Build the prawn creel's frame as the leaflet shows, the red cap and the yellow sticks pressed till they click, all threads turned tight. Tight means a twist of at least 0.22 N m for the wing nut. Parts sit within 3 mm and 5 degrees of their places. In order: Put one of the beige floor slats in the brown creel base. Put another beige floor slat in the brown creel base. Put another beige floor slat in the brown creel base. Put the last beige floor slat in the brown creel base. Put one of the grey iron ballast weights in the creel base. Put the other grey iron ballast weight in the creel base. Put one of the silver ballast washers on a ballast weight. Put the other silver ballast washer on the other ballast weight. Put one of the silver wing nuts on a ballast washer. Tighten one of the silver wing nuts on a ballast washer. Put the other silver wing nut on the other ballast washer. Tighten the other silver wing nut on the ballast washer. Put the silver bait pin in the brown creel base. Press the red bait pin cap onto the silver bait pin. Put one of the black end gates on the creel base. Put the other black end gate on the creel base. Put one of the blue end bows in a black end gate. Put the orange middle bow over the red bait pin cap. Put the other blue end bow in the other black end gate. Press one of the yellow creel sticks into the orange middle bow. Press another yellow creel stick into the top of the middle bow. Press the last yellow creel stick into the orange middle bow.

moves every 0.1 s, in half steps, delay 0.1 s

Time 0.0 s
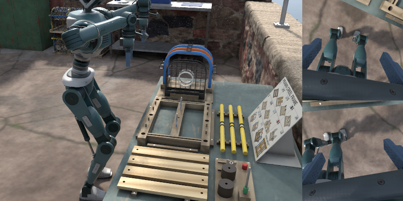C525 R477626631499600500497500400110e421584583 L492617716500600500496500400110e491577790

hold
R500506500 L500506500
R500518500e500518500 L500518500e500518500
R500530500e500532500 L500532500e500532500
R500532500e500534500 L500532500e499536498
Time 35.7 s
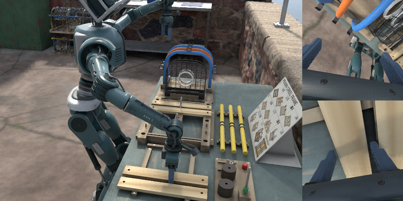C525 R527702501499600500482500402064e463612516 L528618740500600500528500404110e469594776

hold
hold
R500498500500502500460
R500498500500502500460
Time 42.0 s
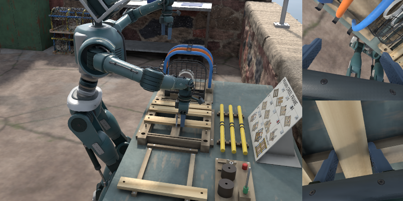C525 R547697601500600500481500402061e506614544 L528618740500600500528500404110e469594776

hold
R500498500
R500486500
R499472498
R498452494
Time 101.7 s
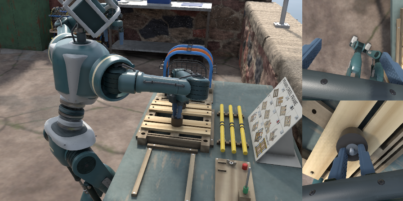C525 R538683593500600500562500422021e549612520 L450618699500600500579500439110e381594693

hold
R500500500500500500511
hold
hold
hold
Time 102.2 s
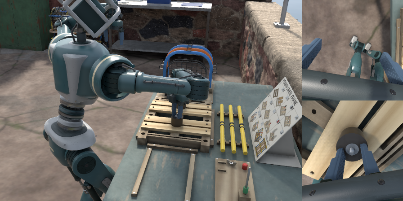C525 R538683593500600500562500422032e549612520 L450618699500600500579500439110e381594693

R500498500
R500488500
R500474500
R502460496502502499500
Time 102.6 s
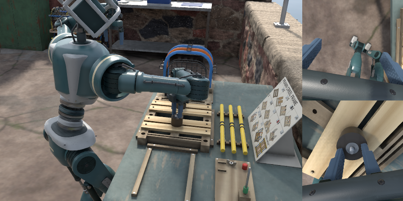C525 R538680593500600500562500422032e549611520 L450618699500600500579500439110e381594693

R508454488500506500500e500474482
R524470472500516500500
R541492455500524500500
R550508442500530500500
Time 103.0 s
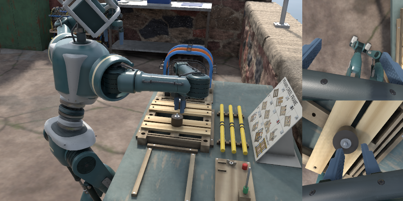C525 R542674588500600500553500416032e548608513 L450618699500600500579500439110e381594693

R555512435500536500500
R557516431500538500500
R558516430500536500497
R558516430500536500497
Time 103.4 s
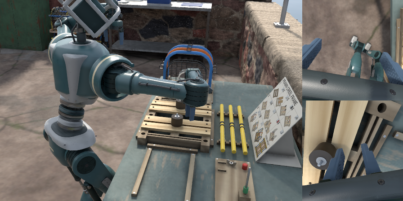C525 R554677573500600500529500404029e543610499 L450618699500600500579500439110e381594693

R558516432500536500500e480498454
R557516431500536500500e480496461
R558516432500536500500
R557516431500538500500
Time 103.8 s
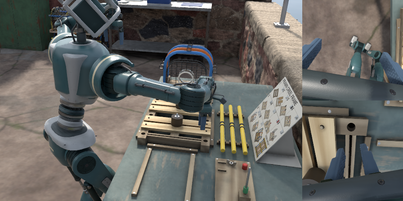C525 R567680558500600500502500400029e539610490 L450618699500600500579500439110e381594693

R557516431500538500500
R557516431499536498500
R558516432499536498500
R560516431500536500500
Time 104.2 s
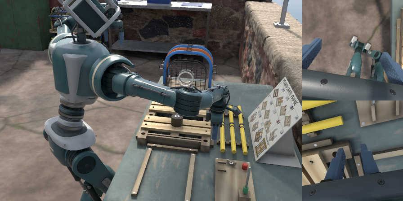C525 R579684543500600500475500403029e535610485 L450618699500600500579500439110e381594693

R558516432500536500500
R552514438500534500500
R546514446500528500500
R531524463500520500500
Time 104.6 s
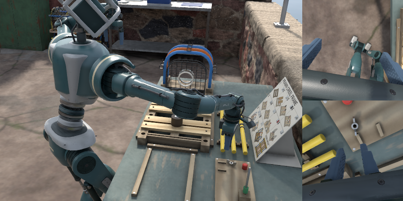C525 R591687530500600500452500412029e535611484 L450618699500600500579500439110e381594693

R517532480499512498500
R508530491
R503520497
R500510500
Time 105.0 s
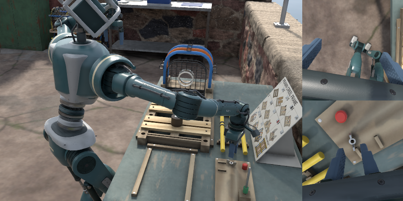C525 R593693527500600499447500415029e536613485 L450618699500600500579500439110e381594693

hold
hold
hold
R501510502
R500520503500498500500e509498511
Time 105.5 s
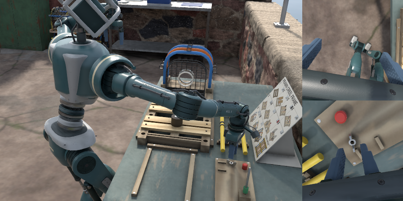C525 R593694527500600499447500415029e536613485 L450618699500600500579500439110e381594693

R500530503
R501532502
R499536498
R500532500
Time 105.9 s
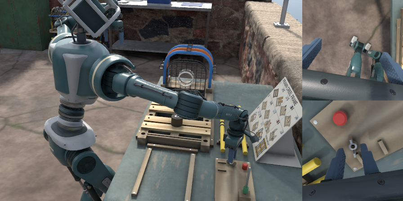C525 R593701527500600499448500415029e537614488 L450618699500600500579500439110e381594693

R502524499
R500516500
hold
R500502500
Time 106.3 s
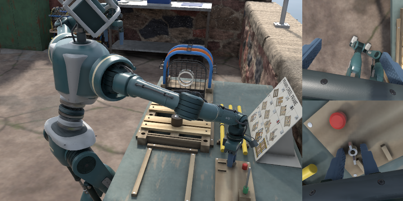C525 R593705527500600499448500415029e538616489 L450618699500600500579500439110e381594693

hold
R500500500500500500471
hold
hold
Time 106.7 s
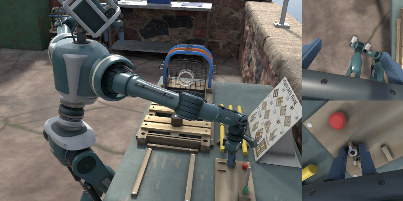C525 R593705527500600499448500415016e538616489 L450618699500600500579500439110e381594693

hold
hold
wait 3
R500488500
R500472503
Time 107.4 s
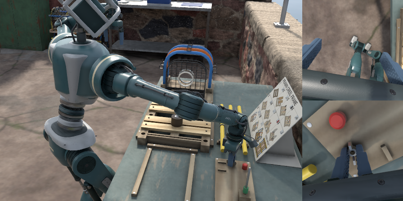C525 R593704527500600499448500415015e538615488 L451618699500600500579500439110e381594693

R498448510
R491430521
R481432545
R470448570
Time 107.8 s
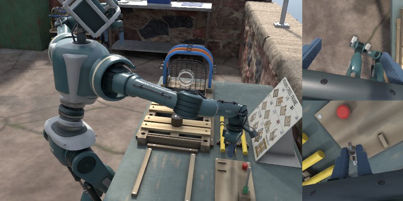C525 R591691532500600500448500415015e536612486 L450618699500600500579500439110e381594693

R466468587
R462480595
R462486598e526496546
R461486596e524492547
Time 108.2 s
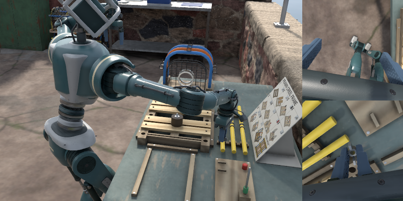C525 R583686552500600499448499415015e540611493 L451618699500600500579500439110e381594693

R459486597501498502500e525494555
R459488597
R461488599
R462486598
